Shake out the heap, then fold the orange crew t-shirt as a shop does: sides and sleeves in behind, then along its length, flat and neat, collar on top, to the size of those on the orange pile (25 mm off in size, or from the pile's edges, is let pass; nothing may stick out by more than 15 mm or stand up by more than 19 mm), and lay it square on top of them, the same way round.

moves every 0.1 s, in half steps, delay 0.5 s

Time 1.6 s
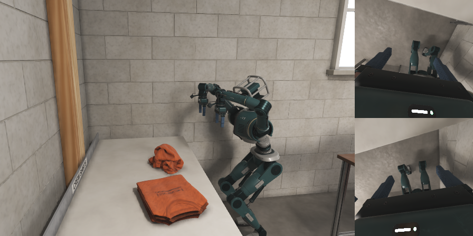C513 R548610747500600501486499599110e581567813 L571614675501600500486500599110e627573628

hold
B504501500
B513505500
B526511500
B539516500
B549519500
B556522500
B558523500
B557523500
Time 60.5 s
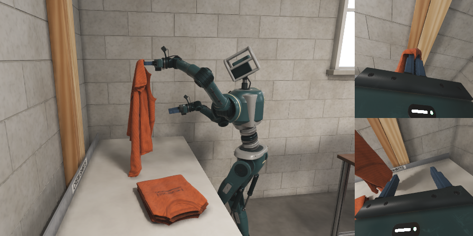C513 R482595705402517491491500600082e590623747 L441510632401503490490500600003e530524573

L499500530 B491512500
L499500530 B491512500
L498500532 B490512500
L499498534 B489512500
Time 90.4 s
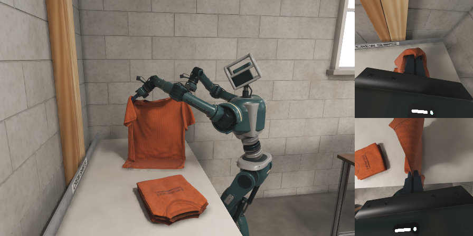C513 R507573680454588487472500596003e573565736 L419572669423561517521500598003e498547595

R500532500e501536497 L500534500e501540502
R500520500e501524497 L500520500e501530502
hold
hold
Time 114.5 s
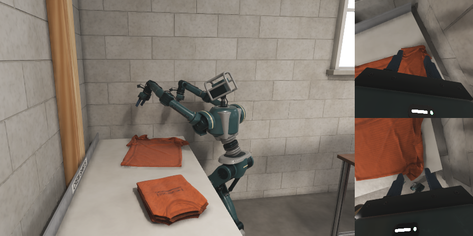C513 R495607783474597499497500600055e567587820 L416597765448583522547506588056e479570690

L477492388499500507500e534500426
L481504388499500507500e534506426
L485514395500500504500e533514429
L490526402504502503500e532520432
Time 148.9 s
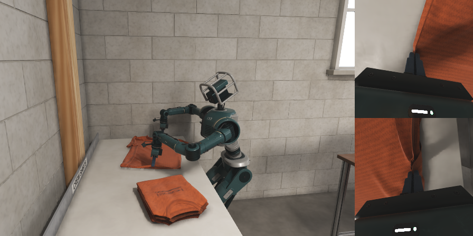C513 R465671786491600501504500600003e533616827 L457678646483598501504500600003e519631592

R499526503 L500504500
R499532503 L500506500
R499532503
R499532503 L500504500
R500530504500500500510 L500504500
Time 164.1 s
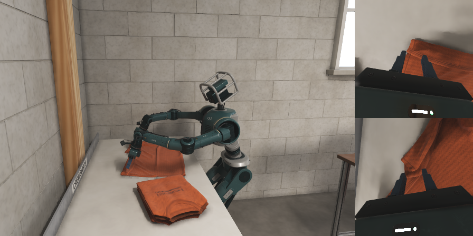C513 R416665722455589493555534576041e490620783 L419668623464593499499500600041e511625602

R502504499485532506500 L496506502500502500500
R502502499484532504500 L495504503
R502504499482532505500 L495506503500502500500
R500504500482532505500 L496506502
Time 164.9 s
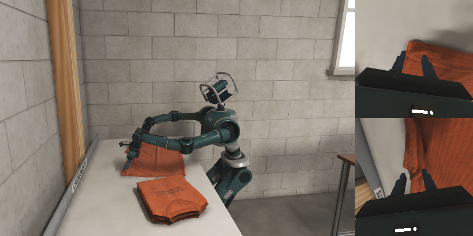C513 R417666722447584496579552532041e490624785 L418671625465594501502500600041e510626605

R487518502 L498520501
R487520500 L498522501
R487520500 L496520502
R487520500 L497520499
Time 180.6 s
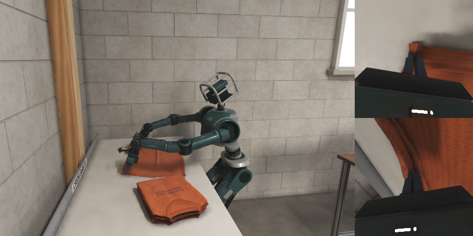C513 R411676722442582500582558499004e490630780 L416680626465594501504500600007e508629608

R505476502e497480504 L502482499
R504486500e498490501
R502496499
R500500500 L500500500
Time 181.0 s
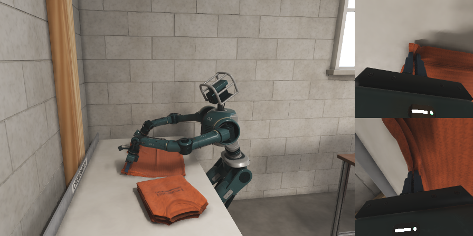C513 R412671722442582500582558499003e490628782 L416677626466594501504500600007e509628607

hold
hold
hold
hold
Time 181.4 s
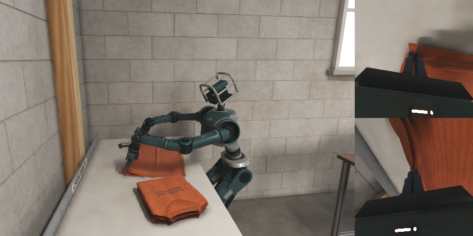C513 R414666722442582500582558499003e490625783 L417673626466594501504500600007e509627606

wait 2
L497512499
L497522499
L496528500
L496526500499500498506
L497516499
L499506498500500500500
R500500500
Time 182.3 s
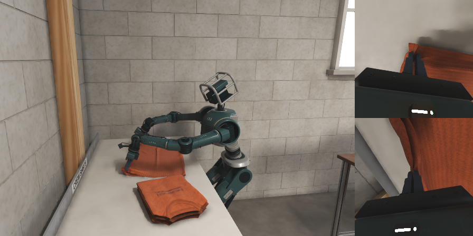C513 R414666722442582500582558499004e490625783 L416674625465594501504500600007e509627607

L500500500500500500513
hold
hold
hold
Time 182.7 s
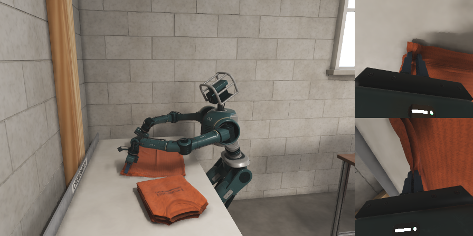C513 R414666722443582500582557499003e490625783 L416679625466594501504500600013e508629609

L500500500500500500514
hold
hold
hold
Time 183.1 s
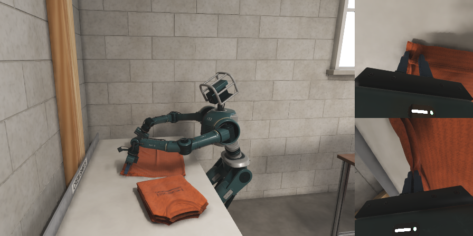C513 R414666722442582500582558499003e490625783 L416679625466594501504500600026e508629609

hold
hold
hold
hold
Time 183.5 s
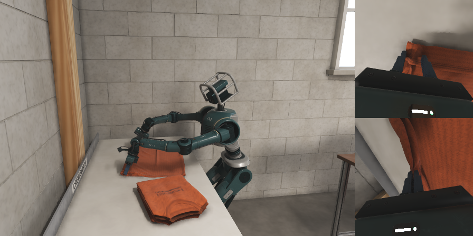C513 R414666722442582500582558499003e490625783 L416679625466594501504500600040e508629609

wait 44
R503486505 L503486501501506502500
R505472511 L505474502502512504500
R509466513 L507468501500516504500
R508466512 L506470504499516503503
R506468512 L506470504499516503500
R506468512 L506470504499518503500
R505476511502496499500 L507480501493522504500
R505482509502494499500 L506490499487526505500
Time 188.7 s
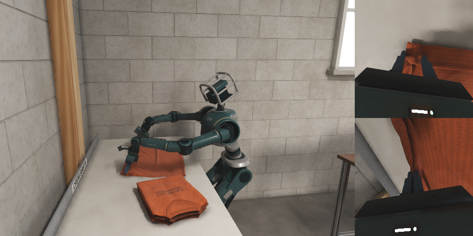C513 R414663723443582500582557499004e490624784 L416677625465594503508500600040e509628607

R504488507502494499500 L506498499483528506500e507490483
R502488508503494496500 L506496499483530506500
R502488508503494496500 L506494499483530506500
R502486508502494499500 L504496500483530506500
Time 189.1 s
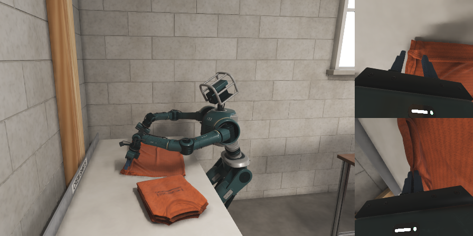C513 R416656726442582500582558499004e491621786 L418670626464593507520501598043e510627603

R504486507502494499500 L506496499483530506500
R503486505502494499500 L507496501482530505500
R503488505504494498500 L506496499482530505500
R502488508503492496500 L506496499483528506500
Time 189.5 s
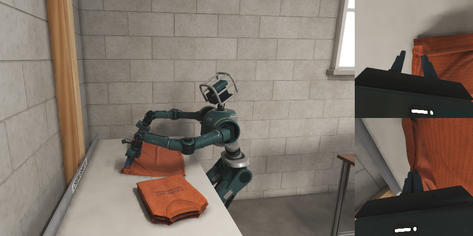C513 R417653727444583499583556504003e492620788 L419669626461592504539513591043e512625600

R502488508501492497500 L506494499481528507500
R502488508502494499500 L507494501481530507500
R504488507502494499500 L505494502483530506500
R504486507502494499500e502484508 L504496500483530506500
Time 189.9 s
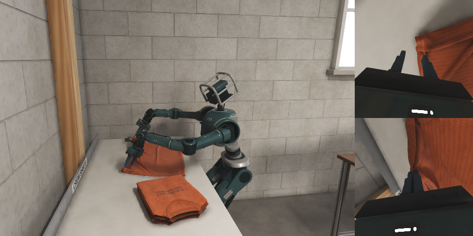C513 R417650729445583497583555508003e492619789 L420668626457590502558526578043e514625597

R502486508504494498500e504486507 L504496500483530506500
R502486508503494496500 L507494501482530505500
R504488507501494497500 L507496501482528505500
R504488507502494499500 L505494502483528506500
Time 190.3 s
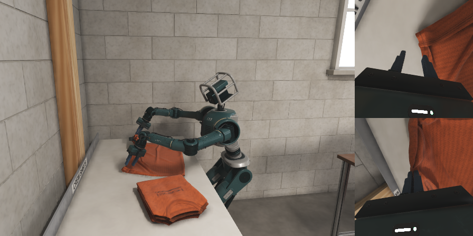C513 R418648731446584496583554513003e493618791 L422667626453588500571538559043e516625594

R502488508504492498500 L505494502483530506500
R502486508 L506494499483530506500
R502486508501494497500 L506496499483530506500
R504488507502494499500 L505496502483528506500
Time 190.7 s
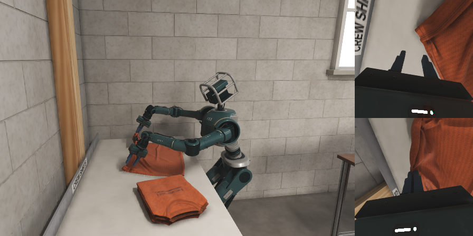C513 R418645732448585495583552518003e493615792 L423666626449586500580547537043e518624591

R503494505502496499500 L503498501488516504500
R501498502
hold
L501500502
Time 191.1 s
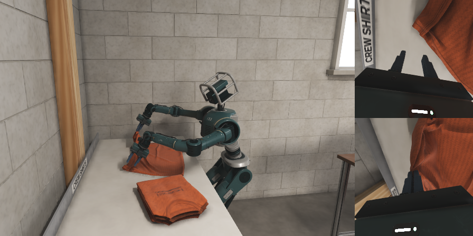C513 R419642734449586494583551522003e494614793 L424664626445583501583555512043e521624589

hold
hold
hold
hold
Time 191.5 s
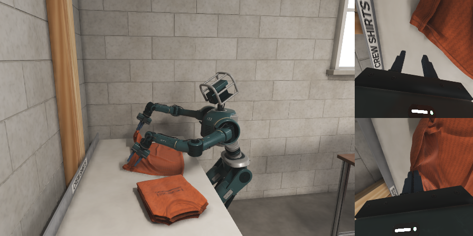C513 R419641735450587493583550525003e494613793 L425664626442582501582558497043e522623587

L495510525500504491503
L490520550500508482505
L487524563499508480500
R500500500 L489524562499508480500
L491524561499508480500
L491522556497508481500
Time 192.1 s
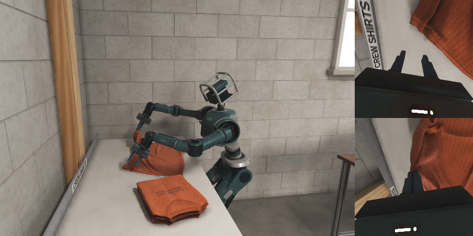C513 R419641735450587493583550525003e494613793 L425664626443582501582557497043e522623587

L493522535498504487500e478494540
L495520512500502496503e489502519
L497520499e499506503
L497520499
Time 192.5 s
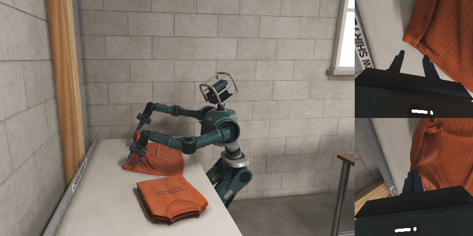C513 R419641735450587493583550525003e494613793 L423669639456590504589544491048e513624598

L496518500
L497518499
L498512501
hold
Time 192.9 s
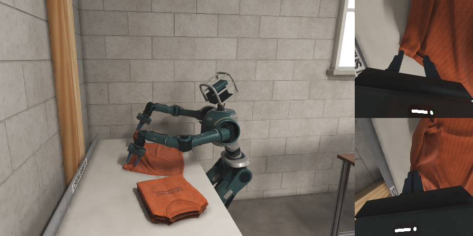C513 R419641735450586493583550525003e494613793 L421674646463593504592537488051e508623607

L500500500
hold
hold
hold
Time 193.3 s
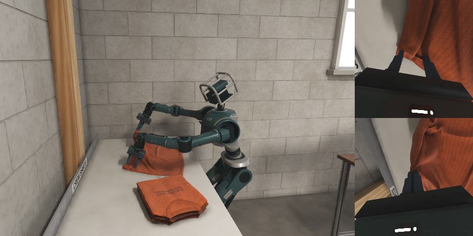C513 R419641735450587493583550525003e494614793 L421678646463593505592537488051e508625607

hold
L490500503
L483500506
L478500509
L478500509
L477498507500500500497
L478498509500500500509
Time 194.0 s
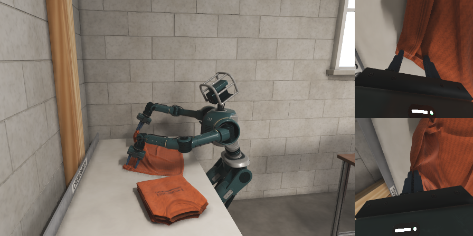C513 R419641735450587493583550525003e494614793 L421678646463593505592537488051e508625607

L478500509
L479500506
hold
L496500502
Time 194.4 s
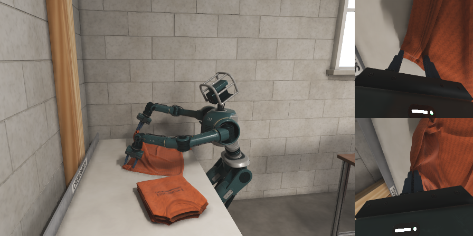C513 R419641735450587493583550525003e494614793 L416678647463593505592537488051e506625613

hold
hold
hold
hold
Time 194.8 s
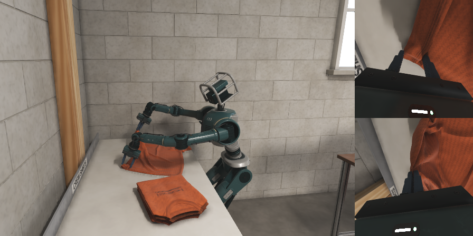C513 R419641735450587493583550525003e494614793 L412678649463593505592537488050e503625620

hold
R504500500 L504500500 B501500500
R510500502 L510500502 B504500500
R517500503 L514500502 B508500500
R520500503 L519500502 B512500500
R522500504 L524502503 B513500500
R525500505 L525502505 B513500500
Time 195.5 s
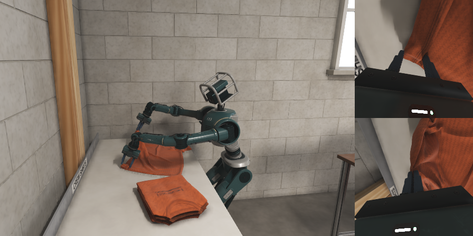C513 R419641735450587493583550525003e494614793 L411678649463593505592537488050e503625621

R524500503 L525500505 B512500500
R520500503 L520498503 B510500501
R514500502 L512500501 B507500501
L505500502
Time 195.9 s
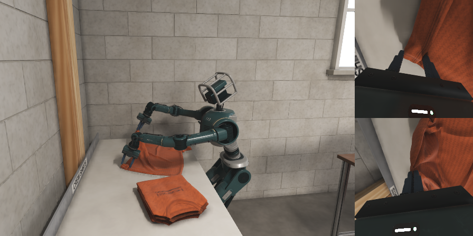C513 R419641735450586493583550525003e493614795 L411678649463593505592538488050e501625616

L503500501
hold
R500500500
hold
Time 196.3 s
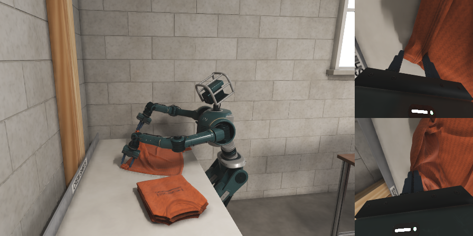C513 R419641735450586493583550525003e489614797 L411678649463593504592537488050e498626610

hold
hold
hold
L498504501500500491500
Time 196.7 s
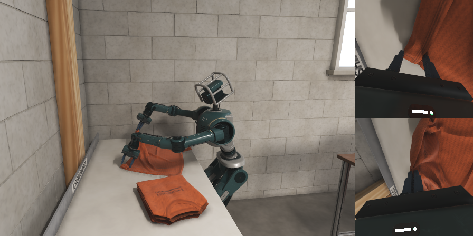C513 R419641735450587493583550525003e489614797 L411678649463593505592537488050e498626609

L498506501498500483500
L497506504498500479500
L498506501497500477500
L498506501497500477500
L499506503497500481492
L503504501498500487500
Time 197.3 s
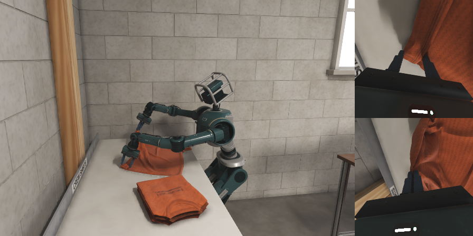C513 R419641735450587493583550526003e489614797 L411678649467594504594533488050e497626611

L506502499500500496490
L505500497
L505502497498500501495
L504500500
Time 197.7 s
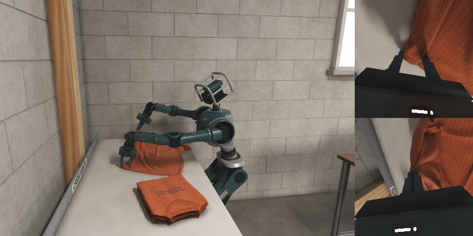C513 R419641735450587493583550525003e489614797 L411680649483599502598517488050e493624624

L504502500500500500493
L506502499
L506502499500500500494
L506500499500500500500
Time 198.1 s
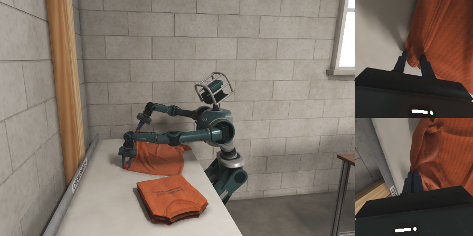C513 R419641735450587493583550526003e489614797 L412680649486599502598514488031e492623629

L506500499500500500494
L504502500
L504502500500500500496
L506502499
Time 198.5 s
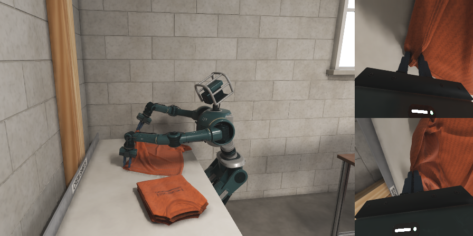C513 R419641735450587493583550526003e489614797 L413680649486599502598514488019e493623626

L506502499500500500495
L506502499
hold
hold
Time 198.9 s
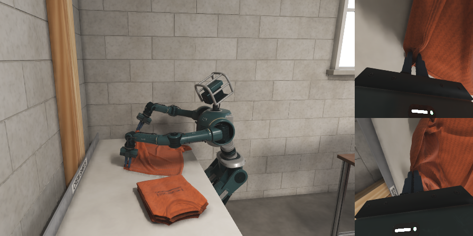C513 R419641735450587493583550525003e489614797 L414680649486599502598514488007e493624624

L502500499
hold
hold
hold
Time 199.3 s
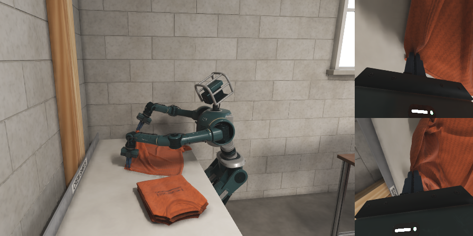C513 R419641735450587493583550525003e489614797 L415681649486599502598514488004e494624622

hold
hold
R497502495499502498500 L501492493
R494504492500502496500 L499482485
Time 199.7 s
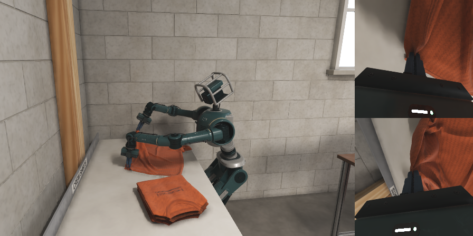C513 R419641735450587493583550525003e489614797 L415681649486599502598514488004e494625621

R492506488499502494500 L499474480
R492504488499502494500 L500474482
R493504490499504494500 L500474482
R493506490499504494500 L499476480
R493506490499502494500 L499476480
R492506488499502494500 L499478480
R491508482 L499482476502498504500
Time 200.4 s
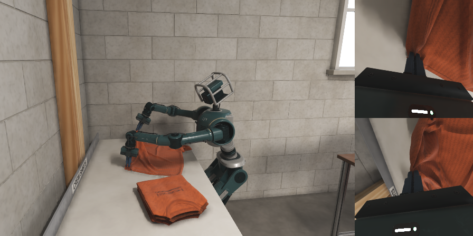C513 R418641733453588493585547524003e487614795 L415677646486599502598514488004e494623619

R491510478 L500486469501496506500
R493512472 L499490462500494509500
R493512472 L497490463500494509500
R491512473 L497490463500494509500e518492464
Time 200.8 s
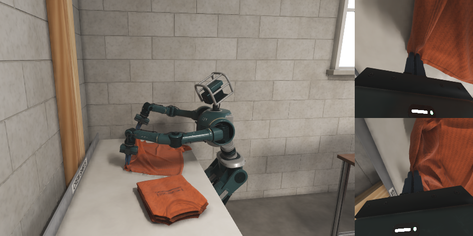C513 R416643731457590494587544522003e485614791 L415672642486599501598514488004e495621617

R491512473 L498490465501494511500
R491512473 L497490463501494511500
R491510473 L497492463500494509500
R491512473 L497492463500496509500
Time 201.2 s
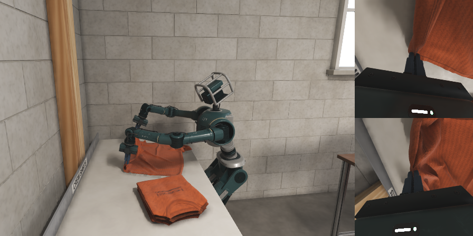C513 R415644727458591494588542521003e483615787 L415669636482598502598518490004e497620611

R493512472 L498490465500496509500
R493512472 L499490462501494511500
R492510475 L498490465501494511500
R494506485 L498494479
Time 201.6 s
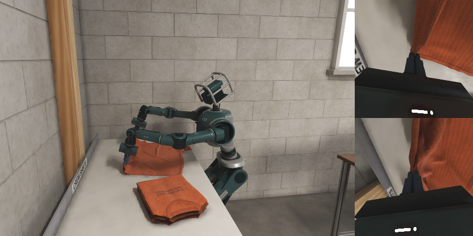C513 R413647721458591494588542521003e481616782 L414667628475597501597525495004e500619604

hold
L500498500
hold
hold
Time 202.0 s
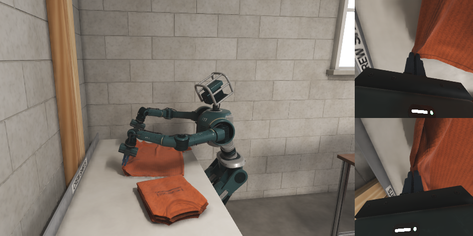C513 R411650715458591494588542521003e479617777 L413665620468595500595532498004e503619598

hold
hold
hold
hold
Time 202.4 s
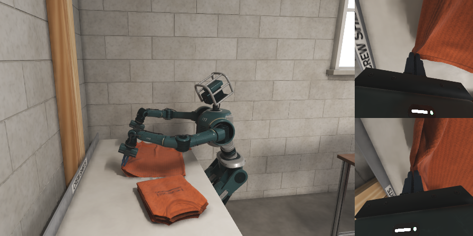C513 R410650713458590494588543521003e478617775 L413664618466594500594534500004e504620596

R513504503501498502500e506498517 L508502498500498504500
R523508506500496504500e508500529 L515504499499496507500
R529510508498496505500 L522504500498496510500
R529510508498496505500 L521504501500498509500
R529506508499494507500 L520502499500498509500
R530508507499494507500 L522504500500498509500
R529510508498496505500 L522504500500496509500e527500473
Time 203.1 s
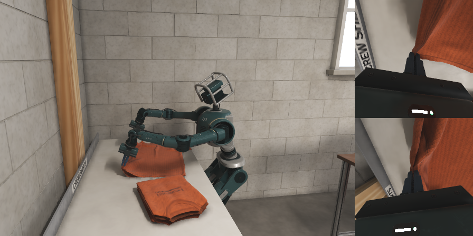C513 R411651713457590494588543521003e479617776 L414664618465594500594535500004e505620595

R529510508500496504500 L521504501500496509500
R529510508501494506500 L521504501500498509500
R529512508498494505500 L520508499500498509500
R528516506499498503500 L518508500
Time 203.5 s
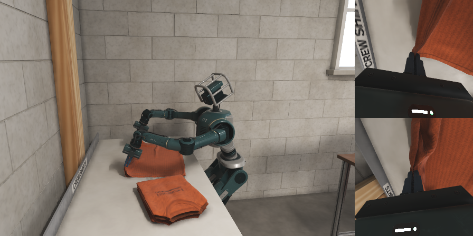C513 R417653715453588491585547524003e481618783 L418665617458591499591542502004e511622589

R525520505 L516512501
R524526503 L513518500
R524526503 L514518502
R527526504 L514516502
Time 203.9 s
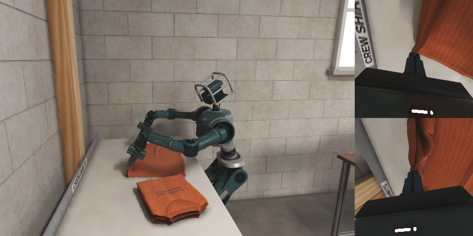C513 R424655717450586489582551527003e484620789 L423666618452588498588548504004e516623583

R527524504 L513516500
R524524503 L513518500
R524526503 L514518502
R524526503 L514516502
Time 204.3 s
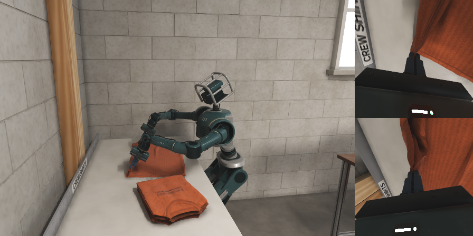C513 R429659718449585488581553527003e486622793 L426668617450587498587550505004e519624581

R526526502 L513514500
R524526503 L513516500
R524524503 L514516502
R515514503 L509510500
